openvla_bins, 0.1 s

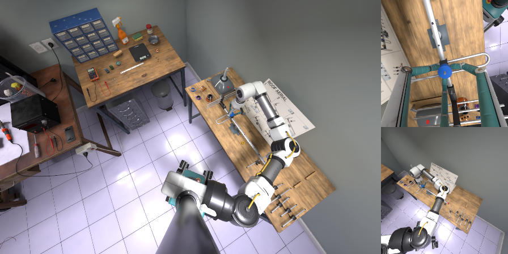R 312 -98 1033, 2 34 94, -96 -24 11, 31, tips 0 -20 199, 19 11 199, -20 12 199. Base. Camera 1034, 0 -36 -93

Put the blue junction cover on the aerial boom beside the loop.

128 128 128 128 128 128 24 128 128 128 128 128 128 128 128 128 128 128 128
